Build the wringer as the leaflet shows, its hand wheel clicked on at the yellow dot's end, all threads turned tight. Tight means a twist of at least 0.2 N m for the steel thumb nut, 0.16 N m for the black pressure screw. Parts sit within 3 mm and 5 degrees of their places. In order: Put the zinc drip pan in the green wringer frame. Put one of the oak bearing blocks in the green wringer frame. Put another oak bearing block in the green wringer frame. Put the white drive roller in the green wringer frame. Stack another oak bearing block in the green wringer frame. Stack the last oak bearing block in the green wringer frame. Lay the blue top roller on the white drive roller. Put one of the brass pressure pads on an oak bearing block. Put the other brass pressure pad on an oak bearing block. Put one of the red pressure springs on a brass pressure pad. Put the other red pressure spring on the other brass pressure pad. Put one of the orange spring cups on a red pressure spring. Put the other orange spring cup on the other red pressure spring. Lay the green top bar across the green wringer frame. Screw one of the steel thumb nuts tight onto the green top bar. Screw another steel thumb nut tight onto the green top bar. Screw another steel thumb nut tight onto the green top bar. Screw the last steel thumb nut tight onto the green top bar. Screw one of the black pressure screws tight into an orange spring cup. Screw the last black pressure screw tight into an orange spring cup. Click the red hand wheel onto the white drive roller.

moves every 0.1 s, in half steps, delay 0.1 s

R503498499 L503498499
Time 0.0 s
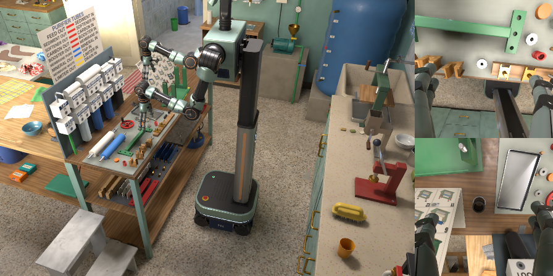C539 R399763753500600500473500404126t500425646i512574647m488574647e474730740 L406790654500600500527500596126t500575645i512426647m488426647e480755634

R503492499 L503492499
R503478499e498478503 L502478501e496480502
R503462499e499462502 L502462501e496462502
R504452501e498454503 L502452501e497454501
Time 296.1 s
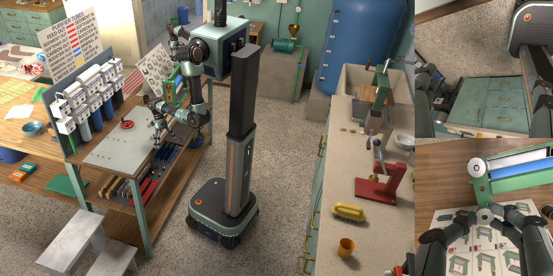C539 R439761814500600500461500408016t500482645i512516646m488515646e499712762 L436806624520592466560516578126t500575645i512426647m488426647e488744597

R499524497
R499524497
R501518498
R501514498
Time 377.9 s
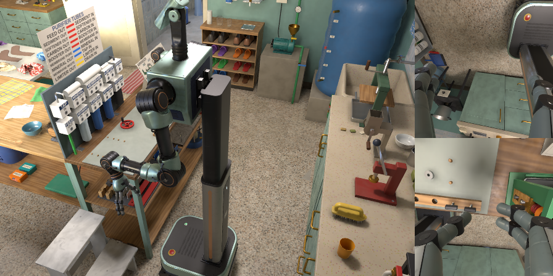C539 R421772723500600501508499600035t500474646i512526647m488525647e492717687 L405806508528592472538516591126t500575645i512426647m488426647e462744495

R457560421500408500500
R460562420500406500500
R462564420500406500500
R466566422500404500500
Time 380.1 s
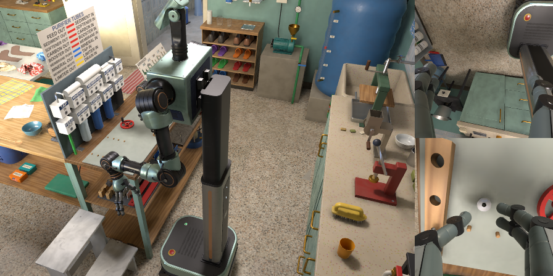C539 R402807685500600500400500502035t500474646i512526647m488525647e474741653 L405806507528592472538516591126t500575645i512426647m488426647e462744495

R504530498
R502538497
R501538498
R501532498
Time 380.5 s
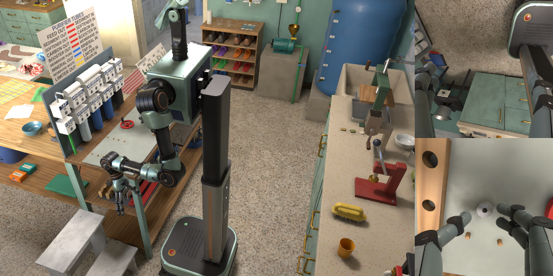C539 R402814685500600500400500502035t500474646i512526647m488525647e473741652 L405806507528592472538516591126t500575645i512426647m488426647e462744495

R501520498
R501508498
R503502499
hold
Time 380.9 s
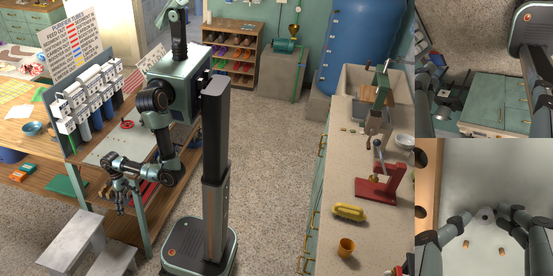C539 R402818685500600500400500502035t500474646i512526647m488525647e472741651 L405806507528592472538516591126t500575645i512426647m488426647e462744495

Rt500505500i500495500m500495500
hold
Rt500505500i500495500m500495500
Rt500505500i500495500m500495500
Rt500505500i500495500m500495500
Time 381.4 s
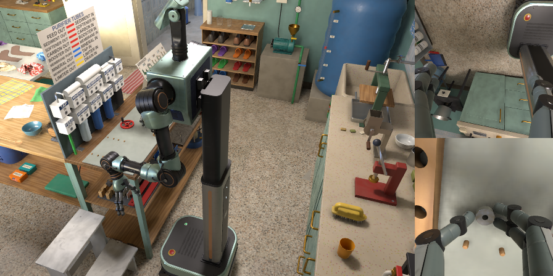C539 R402818685500600500400500502025t500479646i512521647m488520647e472741651 L405806507529592472538516591126t500575645i512426647m488426647e462744495

Rt500505500i500495500m500495500
Rt500503500i500498500m500495500
R501498498t500502499m500499499
Rt500506497i500495498m500496498
Rt500510496i500492497m500493497
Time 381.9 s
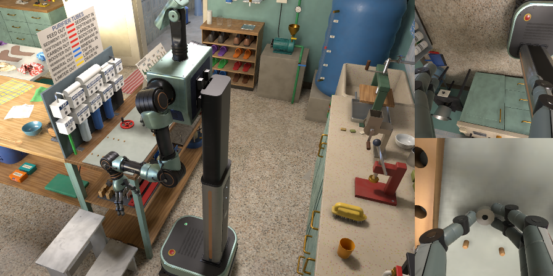C539 R402818685500600500400500502019t500482646i512518647m488517647e472741651 L405806507529592472538516591126t500575645i512426647m488426647e462744495

Rt500512496i500491497m500491497
Rt500511496i500491497
hold
hold
R502478501
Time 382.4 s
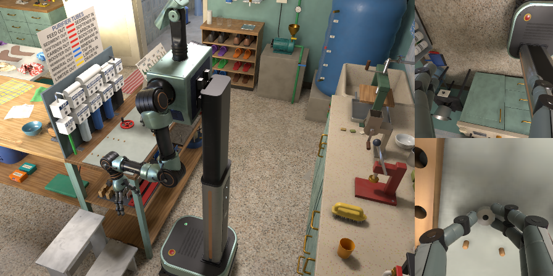C539 R402818685500600500400500502016t500483645i512518647m488516646e472741651 L405806507528592472538516591126t500575645i512426647m488426647e462744495

R504458505
R510438521500502500500
R515426539
R519422558500504500500
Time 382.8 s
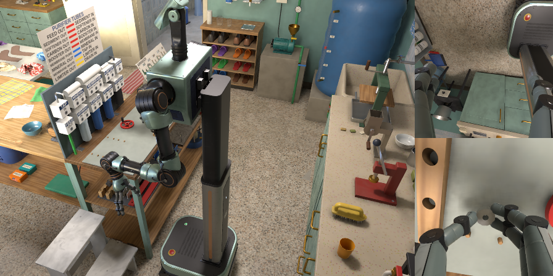C539 R403810687500600501400500503016t500483645i512518647m488516646e474740653 L405806507529592472538516591126t500575645i512426647m488426647e462744495

R523424570500504500500
R525430574498504499500
R526430577
R526434580500504500500
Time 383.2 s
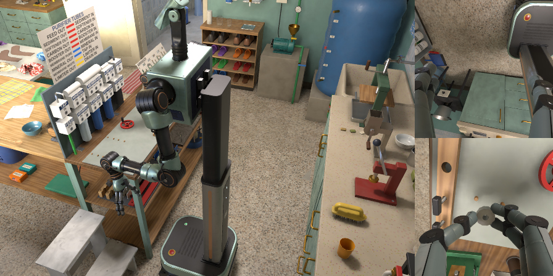C539 R407794701500600500400500505016t500483645i512518647m488516646e479735666 L405806508529592472538516591126t500575645i512426647m488426647e462744495

R526436580
R528438581500504500500
R526438580500504500500
R528438584500504500500
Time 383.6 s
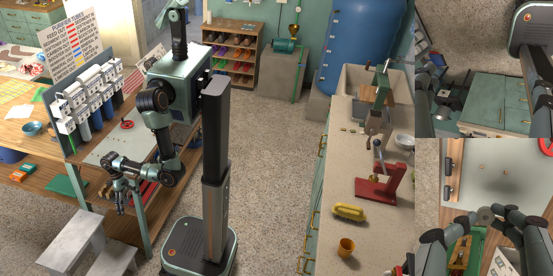C539 R412781718500600500400500508016t500483645i512518647m488516646e482725679 L405806508529592472538516591126t500575645i512426647m488426647e462744495

R528444581500504500500
R528444584
R528448584502504501500
R526458577
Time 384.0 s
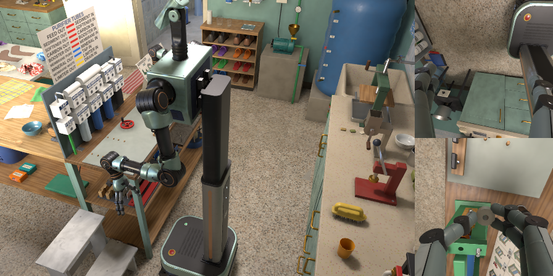C539 R418769737500600500401500511016t500483645i512518647m488516646e481714689 L405806508528592472538516591126t500575645i512426647m488426647e462744495

R522468568501504498500
R517478547
R511486527503502499500
hold
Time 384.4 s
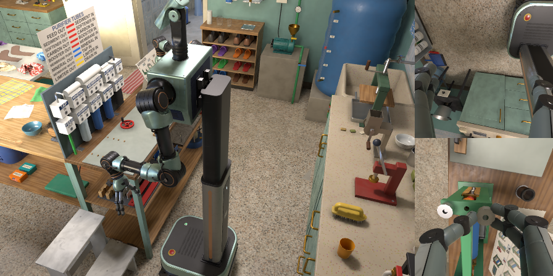C539 R423762752500600499401500513016t500483645i512518647m488516646e476707693 L405806508528592472538516591126t500575645i512426647m488426647e462744495

R504496501
hold
hold
R499496497
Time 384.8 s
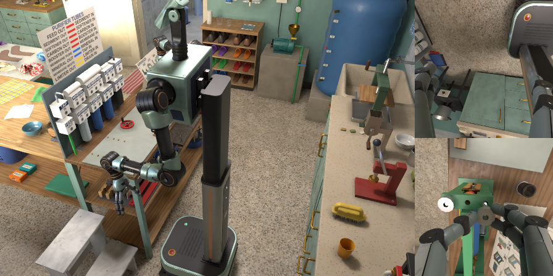C539 R424762754500600501401500514016t500483645i512518647m488516646e476706693 L405806508528592472538516591126t500575645i512426647m488426647e462744495

hold
R501504496
R502516494
R503522495
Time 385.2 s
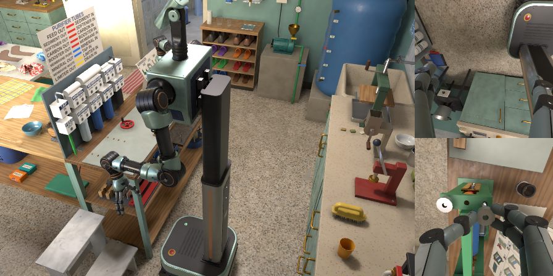C539 R423763754500600501401500514016t500483645i512518647m488516646e476707693 L405806508528592472538516591126t500575645i512426647m488426647e462744495

R503520495
R501516496
R501512496
R502506497
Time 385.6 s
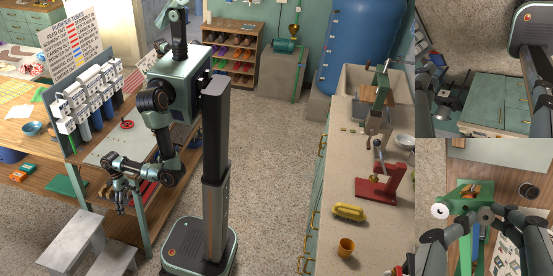C539 R424767753500600500401500514016t500483645i512518647m488516646e475708692 L405806508528592472538516591126t500575645i512426647m488426647e462744495

hold
hold
R501498498500546500500
R501500496500594500500
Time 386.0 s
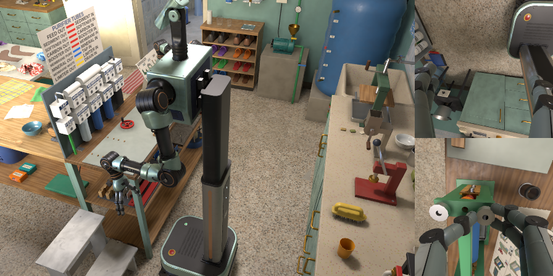C539 R424768753500600501401500517016t500483645i512517647m488516646e475708692 L405806508528592472538516591126t500575645i512426647m488426647e462744495

R501500496500614500500
R501500496499614502500t500508497i500492497m500494498
R499496497501614503500t500504499i500497499m500498499
R498494496500614500500t500501500i500499500m500499500
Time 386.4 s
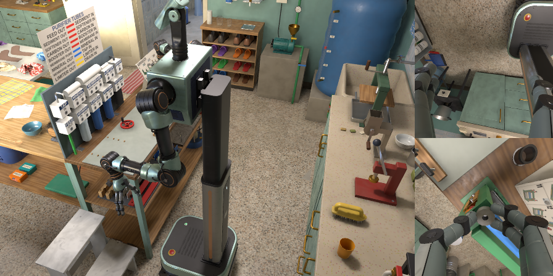C539 R424768753500600500447500585016t500483645i512517646m488515646e475708692 L405806508528592472538516591126t500575645i512426647m488426647e462744495

R498490496500614500500t500501500
R497488498500614500500i500499500m500499500
R498488499502614501500
R499490497502616501500
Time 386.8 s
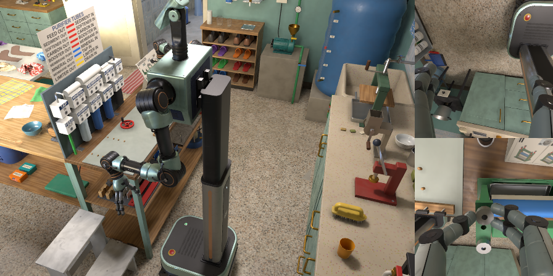C539 R423767753500600500529500596019t500481646i512518647m488517647e475708692 L405806508528592472538516591126t500575645i512426647m488426647e462744495

R499494497500614500500t500504499
R501496498500614500500m500497499
R501496498500614500500t500505498m500495498
R501496498500614500500
